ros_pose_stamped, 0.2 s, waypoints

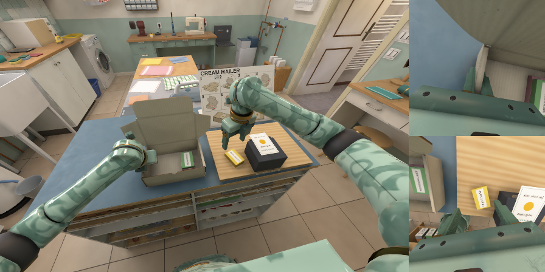R 465 -198 129, 2 0 -100, 33 -94 1, 76. L 516 152 29, 50 1 -86, 0 -100 -1, 9. Base. Head -12 46. Camera 142 -17 524, 68 -14 -72, -20 -98 0
right_pose: {position: {x: 0.4654, y: -0.1983, z: 0.1293}, orientation: {x: 0.986, y: 0.168, z: 0.013, w: 0.001}}
right_gripper: {position: 0.0758}
left_pose: {position: {x: 0.5158, y: 0.1521, z: 0.0292}, orientation: {x: -0.965, y: 0.002, z: -0.260, w: 0.005}}
left_gripper: {position: 0.0093}
base: {forward: 0.0000, left: 0.0000, turn_left: 0.000}
head: {pan: -0.201, tilt: 0.798}

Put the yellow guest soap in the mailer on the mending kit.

right_pose: {position: {x: 0.4623, y: -0.2170, z: 0.1088}, orientation: {x: 0.983, y: 0.185, z: 0.003, w: 0.001}}
left_pose: {position: {x: 0.5159, y: 0.1518, z: 0.0280}, orientation: {x: -0.966, y: 0.001, z: -0.260, w: 0.008}}
left_gripper: {position: 0.0081}
base: {forward: 0.0000, left: 0.0001, turn_left: 0.000}
head: {pan: -0.188, tilt: 0.800}
